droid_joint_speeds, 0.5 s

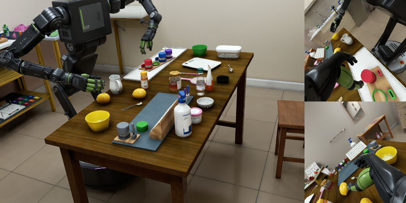R joints -35 52 -1 123 59 1 63, 376 -220 915, 42 87 -25, 90 -43 0, 66, tips 15 6 125, 21 87 125, 4 87 125, -12 87 122, -28 88 109. L joints 72 106 -103 131 114 -49 -78, 207 320 890, 0 -1 -100, -12 99 -1, 62, tips 16 -8 124, 24 -86 126, 6 -85 125, -10 -40 66, -21 -39 60. Torso joints 440. Base. Camera 1591 -1120 1514, -62 64 -45, 75 66 -9

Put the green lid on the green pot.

[-0.01, 0.00, 0.01, 0.00, 0.00, 0.01, 0.00, 0.30, 0.000, 0.000, 0.000, 0.000, 0.000, 0.000, 0.000, 0.000, 0.000, 0.000, 0.000, 0.000, 0.000, 0.000, 0.000, 0.00, 0.01, 0.00, 0.01, 0.00, 0.00, 0.00, 0.35, 0.000, 0.000, 0.000, 0.000, 0.000, 0.000, 0.000, 0.000, 0.000, 0.000, 0.000, 0.000, 0.000, 0.000, 0.000, 0.000, 0.067, -0.199, -0.257]
